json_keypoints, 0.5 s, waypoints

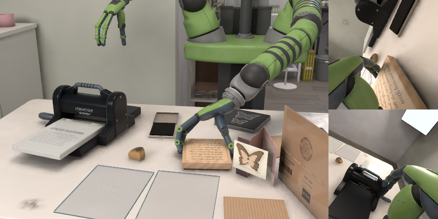R 539 -462 983, 17 -5 -98, 94 -29 17, 118, tips 16 -27 141, 23 110 144, 6 110 144. L 894 -102 754, 58 -3 -81, -6 100 -8, 118, tips 15 33 138, 23 -114 142, 6 -114 143. Camera 1874 -42 1225, -93 -17 -33, -17 98 -1
{"right": {"points": [519.1, -455.6, 1101.4, 474.1, -441.9, 971.2, 604.0, -482.3, 995.3], "thumb": [15.6, -27.4, 141.0], "index": [23.0, 110.1, 144.1], "middle": [6.1, 110.1, 143.8]}, "left": {"points": [824.8, -97.6, 852.2, 890.4, -33.0, 748.9, 898.2, -170.4, 760.1], "thumb": [14.7, 32.7, 138.4], "index": [23.0, -114.5, 141.9], "middle": [6.3, -114.2, 142.6]}}

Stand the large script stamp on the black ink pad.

{"right": {"points": [519.3, -455.4, 1101.3, 474.3, -441.7, 971.1, 604.2, -482.0, 995.2], "thumb": [15.8, -26.8, 141.5], "index": [22.9, 109.6, 144.0], "middle": [6.1, 110.0, 143.7]}, "left": {"points": [825.3, -96.3, 851.3, 891.0, -35.1, 748.3, 898.5, -165.1, 758.8], "thumb": [15.0, 6.0, 147.6], "index": [21.8, -86.1, 145.2], "middle": [6.3, -98.4, 143.1]}}
